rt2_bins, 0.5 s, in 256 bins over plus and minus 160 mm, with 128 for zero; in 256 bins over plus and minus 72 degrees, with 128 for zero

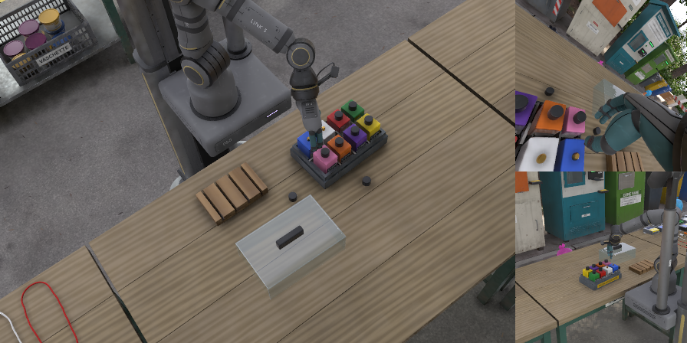R 402 92 137, 0 0 -100, 86 -51 0, 31, tips 13 18 104, 20 61 105, 6 62 106. Base. Camera 1025 -375 1285, -47 23 -85, 57 81 -10

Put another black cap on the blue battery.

0 150 69 84 128 128 116 156 128 128 128 128 128 128 128 128 128 128 128 128
